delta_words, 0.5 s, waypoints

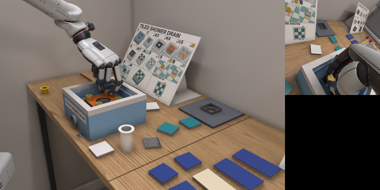R -129 395 936, 0 100 1, 91 0 -43, 14, tips 18 49 176, 34 83 177, 8 86 177, -14 58 84, -30 58 76. Base. Camera 492, 0 41 91, 100 -1 0

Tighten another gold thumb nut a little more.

R right 1 down 1 away 1 cw 22 close 14t509528489i498489496m500486493r499502496l500501497 B500500500
